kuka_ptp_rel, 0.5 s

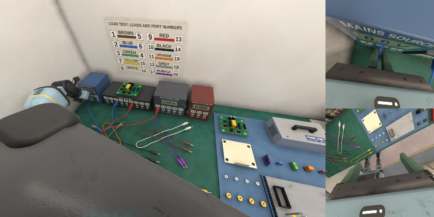R joints 130 43 -75 104 -61 115 -110, 377 -211 494, 0 0 -100, 0 -100 0, 110. L joints 23 59 5 57 64 -55 -17, 435 743 51, 49 15 -86, 27 -96 -2, 11. Torso joints 493. Base. Head 28 47. Camera 117 36 616, 60 31 -73, 46 -89 0

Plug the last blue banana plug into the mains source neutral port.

R: PTP_REL {A1 0.03, A2 0.13, A3 0.05, A4 0.12, A5 0.05, A6 0.01, A7 0.02}
L: PTP_REL {A1 -0.22, A2 0.07, A3 0.11, A4 0.15, A5 0.20, A6 -0.27, A7 -0.13}
L: GRIP(26.2)
